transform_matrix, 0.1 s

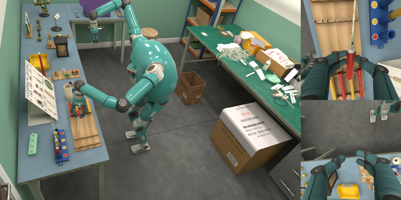R 359 -429 285, -8 -12 -99, 6 99 -12, 26, tips 0 -22 145, 12 21 146, -12 21 146. L 585 265 109, 12 17 -98, 99 -12 10, 16, tips 0 17 145, 12 -16 146, -12 -16 147. Base. Camera 605 1335 1260, -33 -66 -67, -94 32 14
right matrix: -0.995 0.058 -0.082 0.359 0.068 0.991 -0.119 -0.429 0.075 -0.124 -0.989 0.285; gripper: 0.026; thumb: 0.000 -0.022 0.145; index: 0.012 0.021 0.146; middle: -0.012 0.021 0.146
left matrix: 0.097 0.988 0.120 0.585 0.978 -0.116 0.172 0.265 0.184 0.101 -0.978 0.109; gripper: 0.016; thumb: 0.000 0.017 0.145; index: 0.012 -0.016 0.146; middle: -0.012 -0.016 0.147
base: 0.000 0.000 0.000

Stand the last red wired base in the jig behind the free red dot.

right matrix: -0.995 0.058 -0.082 0.359 0.068 0.991 -0.119 -0.429 0.074 -0.124 -0.990 0.285
left matrix: 0.145 0.971 0.189 0.610 0.931 -0.199 0.307 0.265 0.336 0.131 -0.933 0.124; gripper: 0.001; thumb: 0.000 0.003 0.139; index: 0.012 -0.005 0.142; middle: -0.012 -0.004 0.143
